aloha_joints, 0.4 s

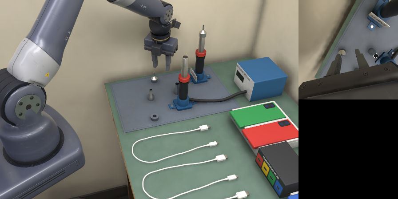R joints -7 51 74 2 50 161, 594 69 77, 7 4 -100, 41 -91 0, 40. Torso joints 539. Base. Camera -59 -662 760, 47 59 -66, 77 -64 -2
[-0.115, 0.898, 1.300, 0.036, 0.870, 2.816, 0.36, 0.539, 0.000, 0.000, 0.000]

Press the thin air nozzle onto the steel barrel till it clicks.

[-0.152, 0.836, 1.444, 0.072, 0.695, 2.830, 0.36, 0.539, 0.000, 0.000, 0.000]
